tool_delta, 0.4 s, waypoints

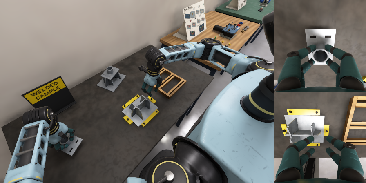R 88 550 469, 1 100 2, 69 -2 73, 30, tips 19 -23 131, 19 23 132, -19 23 131, -19 -23 131. L -323 621 212, 0 100 0, 39 0 92, 20, tips 20 19 130, 19 -18 131, -19 -16 130, -19 17 131. Base. Camera 687, 2 77 64, 100 -2 0

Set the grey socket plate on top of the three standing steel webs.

R470609484500499500501t500500500i500500500m500500500r500500500 L432593472499499463485t499484493i500527487m500526486r500473487 B500500500
